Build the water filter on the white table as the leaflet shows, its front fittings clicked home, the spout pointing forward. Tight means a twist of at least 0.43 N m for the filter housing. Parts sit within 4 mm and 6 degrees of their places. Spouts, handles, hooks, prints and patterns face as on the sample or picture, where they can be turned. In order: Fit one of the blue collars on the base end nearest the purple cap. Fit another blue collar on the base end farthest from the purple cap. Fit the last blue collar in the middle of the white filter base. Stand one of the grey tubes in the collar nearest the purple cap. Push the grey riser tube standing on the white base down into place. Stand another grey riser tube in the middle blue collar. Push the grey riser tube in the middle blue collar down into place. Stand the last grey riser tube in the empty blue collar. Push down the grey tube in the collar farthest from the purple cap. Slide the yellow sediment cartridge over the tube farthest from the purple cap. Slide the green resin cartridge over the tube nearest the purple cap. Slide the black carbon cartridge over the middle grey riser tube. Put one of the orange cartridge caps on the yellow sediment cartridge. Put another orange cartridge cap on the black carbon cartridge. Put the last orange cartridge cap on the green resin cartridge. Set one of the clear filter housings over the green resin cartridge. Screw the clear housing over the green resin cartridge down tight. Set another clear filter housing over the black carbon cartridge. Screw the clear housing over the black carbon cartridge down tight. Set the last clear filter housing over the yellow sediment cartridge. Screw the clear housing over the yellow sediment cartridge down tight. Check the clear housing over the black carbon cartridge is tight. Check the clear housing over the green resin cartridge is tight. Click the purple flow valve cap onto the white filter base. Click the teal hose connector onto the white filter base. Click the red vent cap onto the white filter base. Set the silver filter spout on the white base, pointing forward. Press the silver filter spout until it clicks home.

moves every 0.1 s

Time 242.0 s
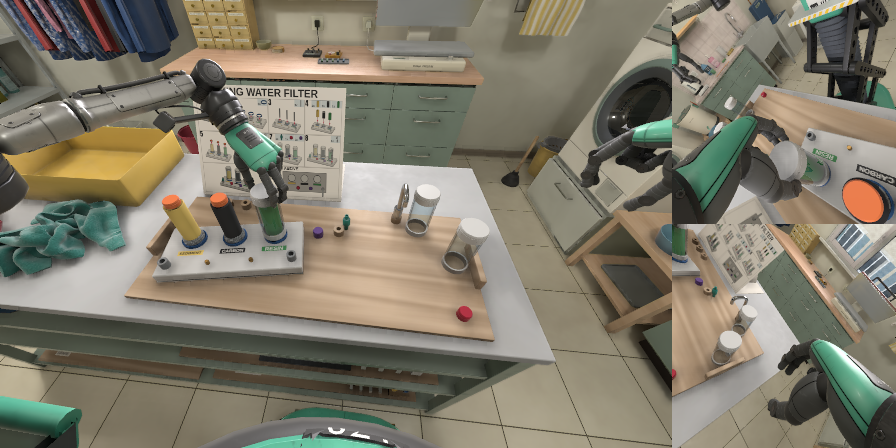C547 R607567326500600500461500592044t515517624i524576625m507576626r490540566l479539560e628533223 L459590355501600501418500558058t514490625i524417625m506417626r490458556l478459552e405535299 E507545

Li500496500r500503503
Lt500502500r500502506l501502505
Lr500501504l500501503
L500500500500493500500r500500503l500500503
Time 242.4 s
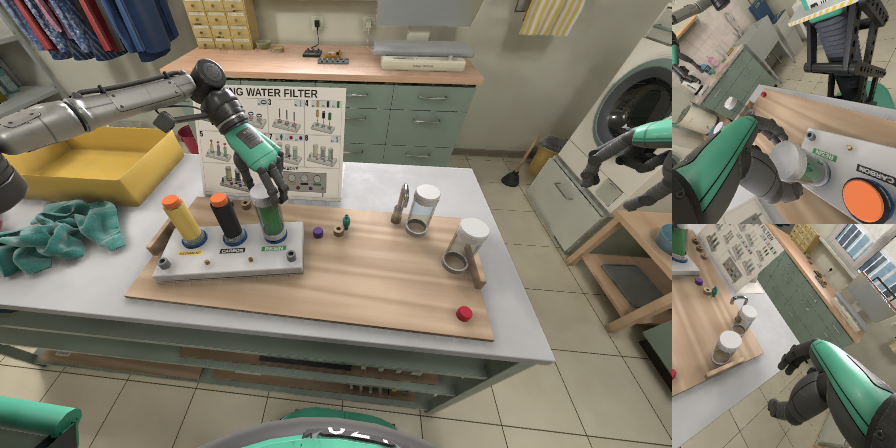C547 R607567326500600500461500592044t515517624i524576625m507576626r490540566l479539560e628533223 L459590355501600501418500557064t515493625i524414625m506414625r490460562l478460556e405535299 E507545

L500500500500474500500r500500502l500500503
L499500499500457500500r500500502l500500502
L499499499500451500500r500500502e465494470
L500499499500451499500r500500502l501500501
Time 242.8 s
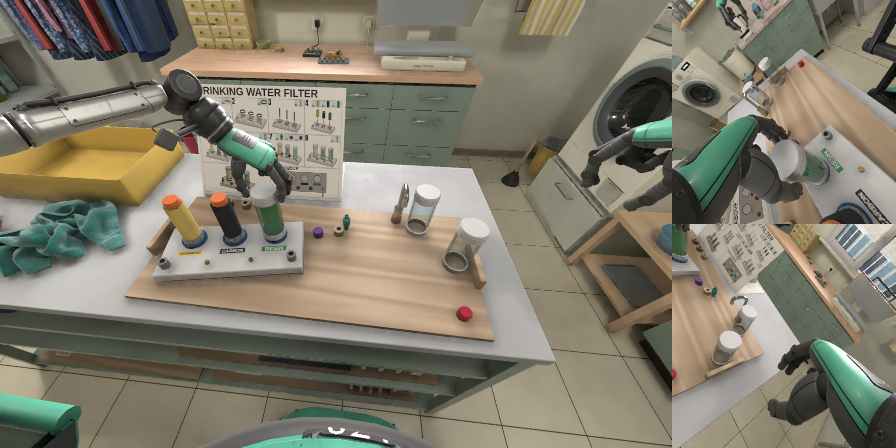C547 R607567326500600500461500592044t515517624i524576625m507576626r490540566l479539560e628533223 L459590356499600501400499499064t514493625i524414625m506414625r490460564l478460558e394534290 E507545

L501499499500452499500r500500502l501501501
L501499499500453499500
L501499499501456499500
L501499499501459499500e491491487
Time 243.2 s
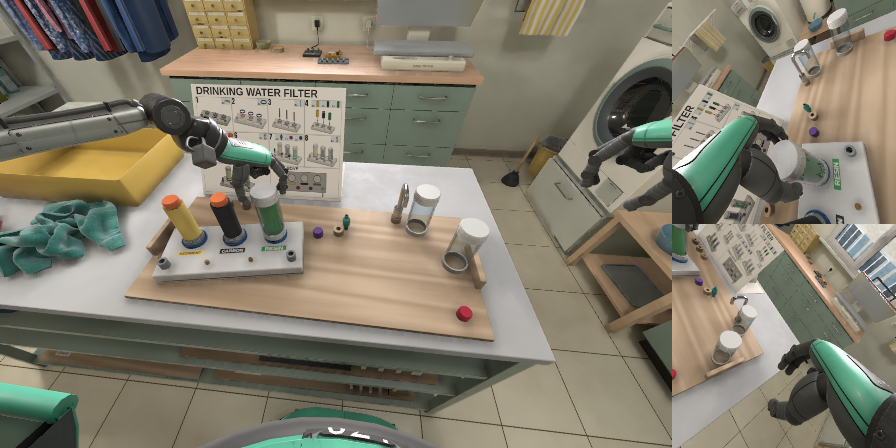C547 R607567326500600500461500592044t515517624i524576625m507576626r490540566l479539560e628533223 L459590355500600501423500437064t514493625i524414625m506414625r490460566l479461559e384532279 E507545

L501499500500460499500
L501499500500459499500
L500500500500457500500e504504506
L500500501500454500500
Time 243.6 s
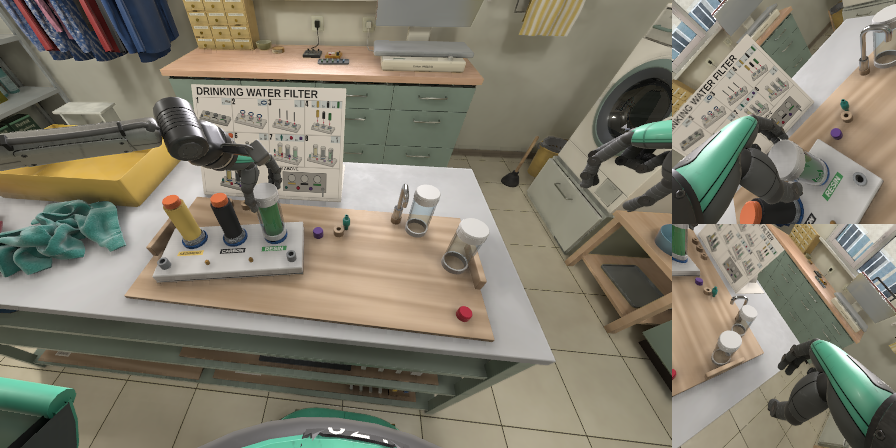C547 R607567326500600500461500592044t515517624i524576625m507576626r490540566l479539560e628533223 L459590355501600501474501403064t514493625i524414625m506414625r490460566l479461559e384530279 E507545

L500500502499451500500
L500498502500450500500t501500500
L499500501500450501500e531495532
L499500501499450501500
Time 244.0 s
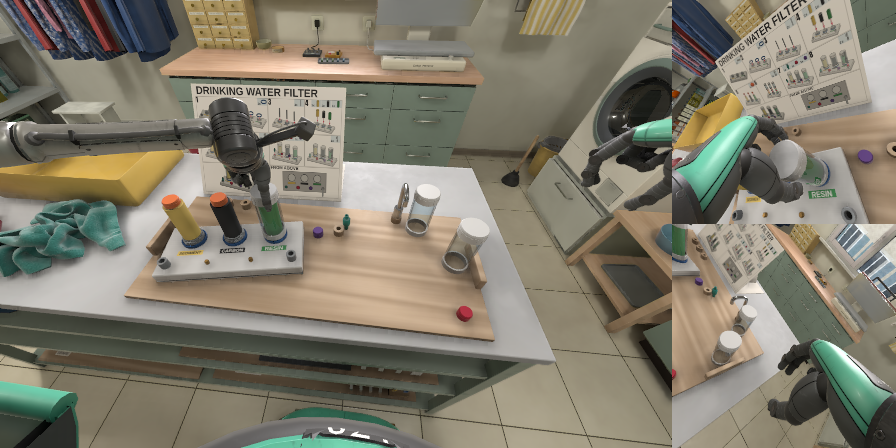C547 R607567326500600500461500592044t515517624i524576625m507576626r490540566l479539560e628533223 L459590356501600501546501411064t515493625i523414625m506414625r490460566l479461559e394530290 E507545

L500500500499450500500e539495531
L500500500499450500500
L499500500499450501500e539500524
L500500499498450501500e539491520
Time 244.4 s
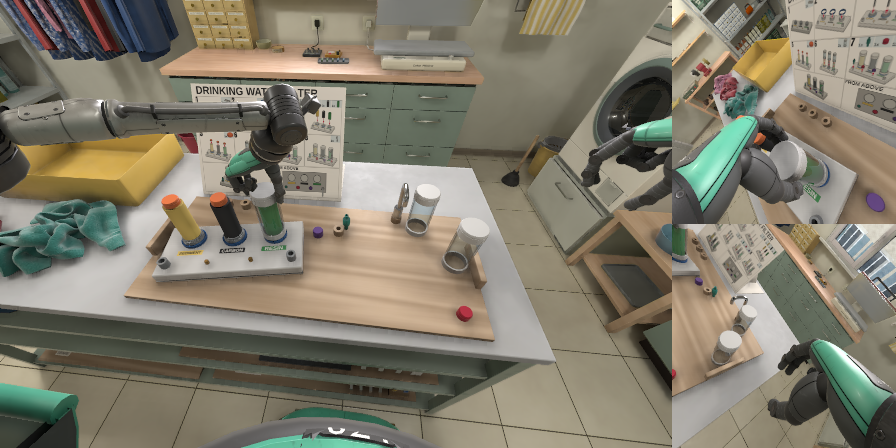C547 R607567326500600500461500592044t515517624i524576625m507576626r490540566l479539560e628533223 L459590355501600502594500465064t515493625i523414625m506414625r490460566l479461559e409529301 E507545

L500500499498458501500e534483514
L500499500499477500500
L500498500500493500500
R499500499
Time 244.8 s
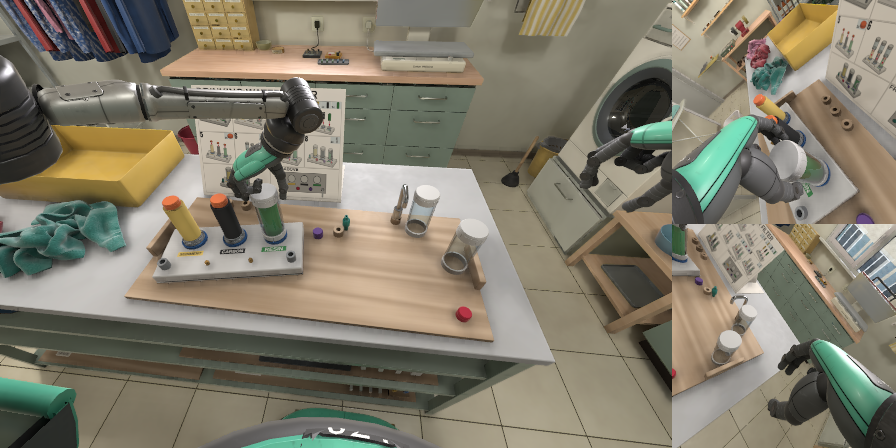C547 R607568326500600500461500592044t515517624i524576625m507576626r490540566l479539560e627533223 L459590356500600501600500495064t515493625i524414625m506414625r490460566l479461559e418526305 E507545

Lt500496500i500505500m500505500
Li500506500
L500500500t500496500m500505500
Lt500496500i500505500m500505500
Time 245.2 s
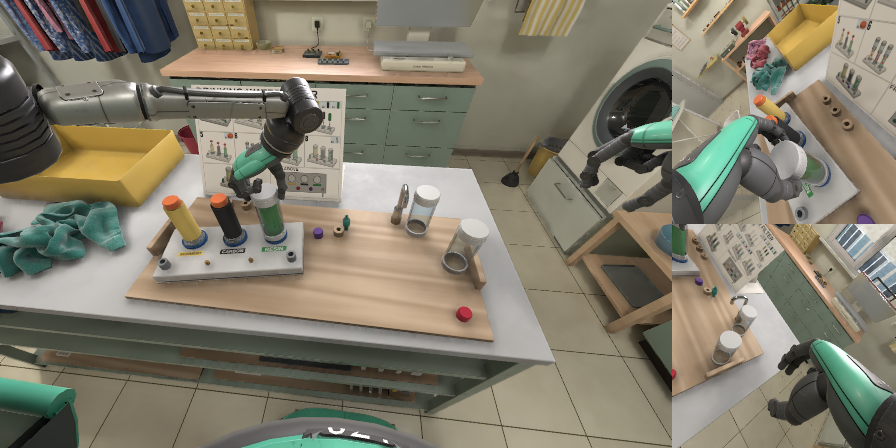C547 R607568326500600500461500592044t515517624i524576625m507576626r490540566l479539560e627533223 L459590356500600501600500495055t515489625i524420625m506419626r490460566l479461559e418526305 E507545

Lt500496500i500505500m500505500
Lt500501500i500500501m500501500
Lt500493500i500503500m500503499r500500499
Lt500484498i499506499m500507498r500500497l500500498
Lt501477496i499510498m500510497
Lr500500497l501500497
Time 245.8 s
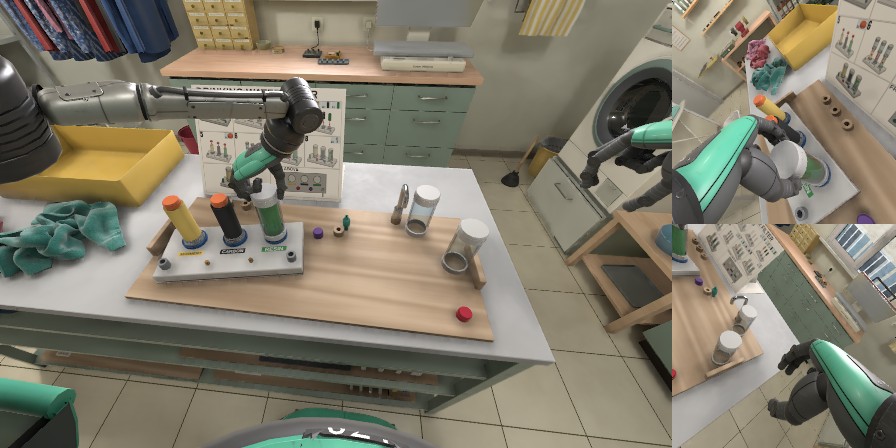C547 R607568326500600500461500592044t515517624i524576625m507576626r490540566l479539560e627533223 L459590355500600501600500494051t515487624i524421625m506421625r490460564l479461558e418526305 E507545

Lt501478496i499512498m500513497r500500497
Ll501499497
Lr500500497
hold
Lr500500497l500500498
L500499500500507500500e497490498
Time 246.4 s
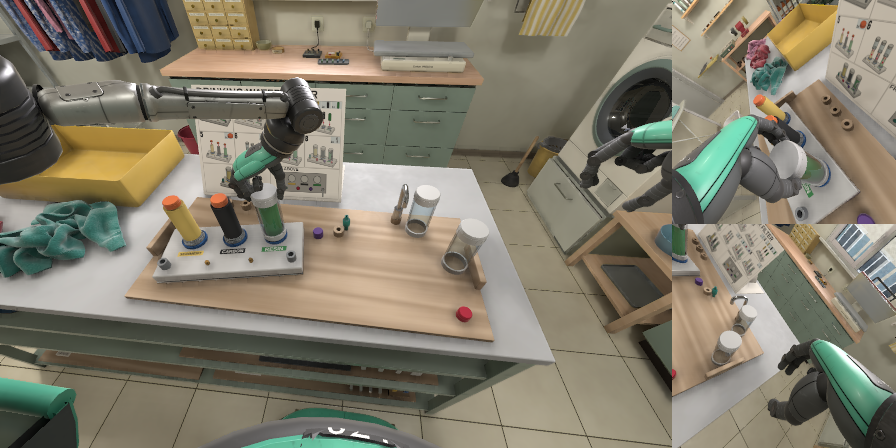C547 R607568326500600500461500592044t515517624i524576625m507576626r490540566l479539560e628533223 L459591355500600501600500494050t516487624i524422625m506421625r491460559l479460554e418526305 E507545

L500500500500527500500e486482491
L500500499500544500500r499499499l500499498
L500500499500551500500
L500500499500551500500
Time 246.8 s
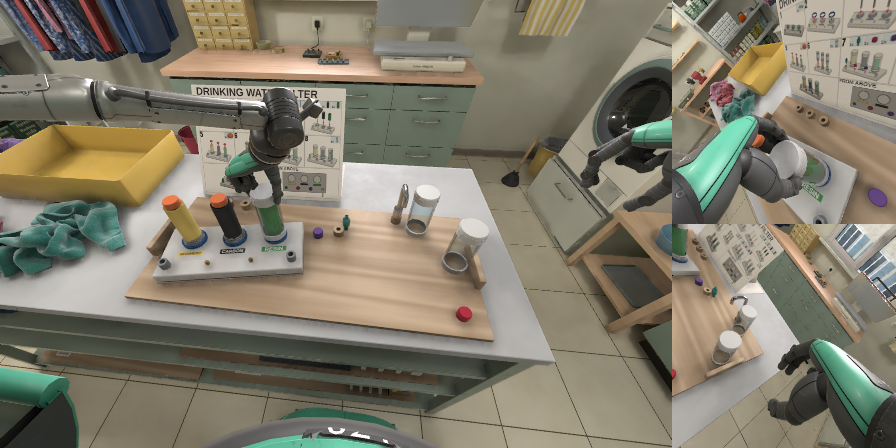C547 R607567326500600500461500592044t515517624i524576625m507576626r490540566l479539560e627533223 L459590356500600501582500443050t516487624i524422625m506421625r490460557l479459552e408521299 E507545

L500500499500551500500m500511498r500499499l500499499
L501500498500551500500e461505470
L501500498500552500500
L501500498500551499500m500512497r500498499e470508470
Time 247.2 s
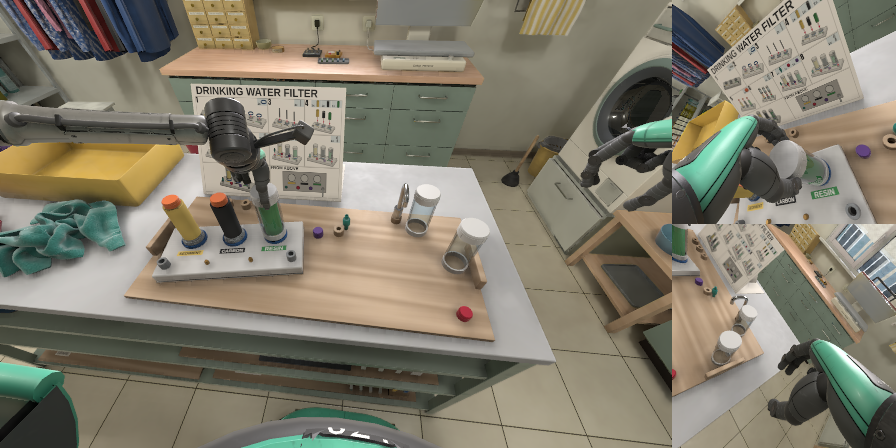C547 R607567326500600500461500592044t515517624i524576625m507576626r490540566l479539560e628533222 L459590356500600500519500402050t516486624i524421625m506421625r490459556l478459551e392522287 E507545

L501500498500549499500
L501500498501547499500
L500500498500543499500
L500500498500539499500
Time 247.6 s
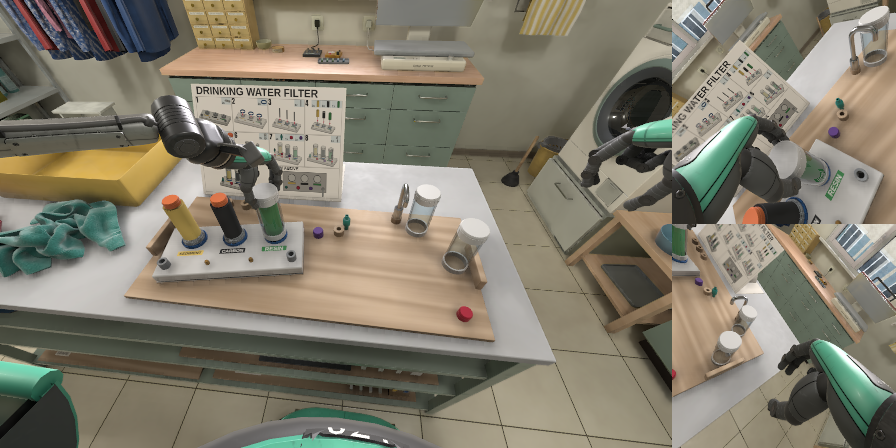C547 R607567326500600500461500592044t515517624i524576625m507576626r490540566l479539560e628533222 L459590355500600501452500412050t515486624i524421625m506420625r490457556l478458551e385525279 E507545

L500500499500538499500
L500499499500538500500
L500499500500538500500e507515510
L500500500500542500500
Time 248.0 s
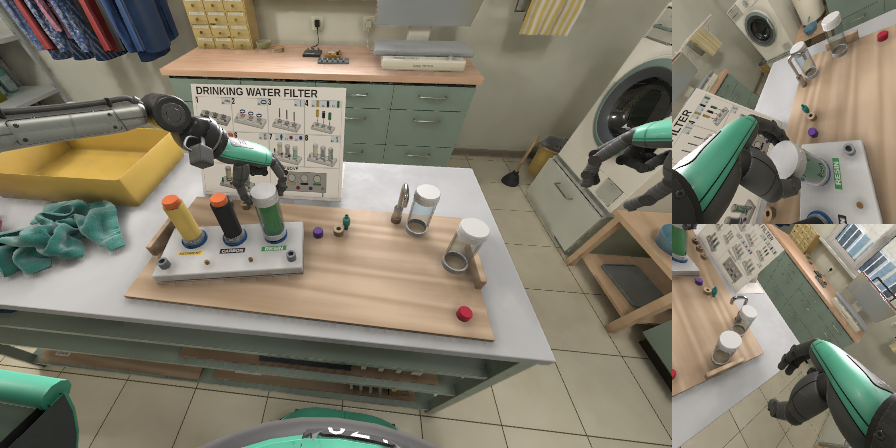C547 R607567326500600500461500592044t515517624i524576625m507576626r490540566l479539560e628533222 L459590355500600501412500452050t515486624i524422625m506421625r490457556l478458551e386529281 E507545

L500500500500547500500
L500500500500551500500
L500500500500552500500
L499500500500552500500
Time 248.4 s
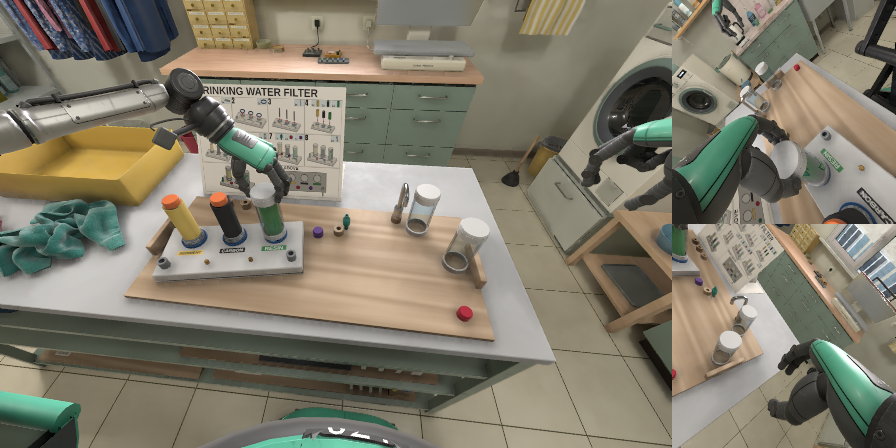C547 R607567326500600500461500592044t515517624i524576625m507576626r490540566l479539560e628533222 L459590355500600501403500523050t516486624i524422625m506421625r490457556l478458551e396534292 E507545

L499500500500551501500t501480497i499511499m499511498
L500499500500536501500t500491499i500505500m500505499
L500499500500515500500t499500500i500499500m501500500
Lt499501500m501499500
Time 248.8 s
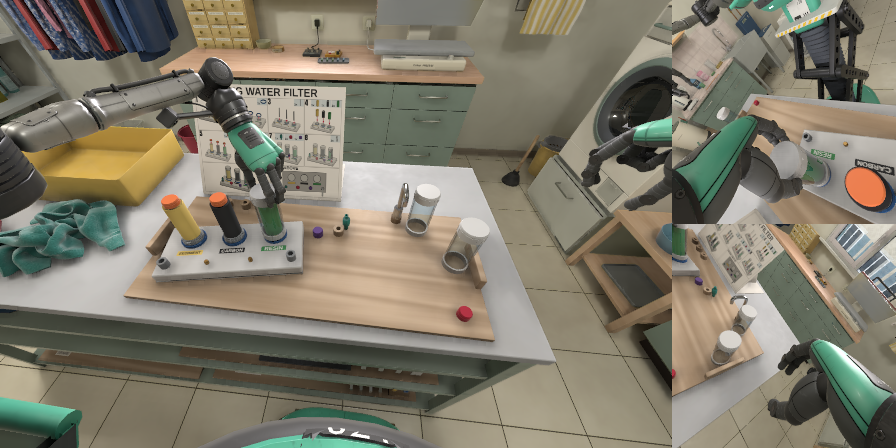C548 R607567326500600500461500592044t515517624i524576625m507576626r490540566l479539560e627533222 L459590355501600500427501568052t517488624i524421625m506421625r490457556l478458551e408536300 E507545

L499499500501500501500t499501500i500498500m500498500
Lt499501500i500498500m500497500
Lt499503500i500496500m500496500
Lt499505500i500495500m500495500r500502504l500501504
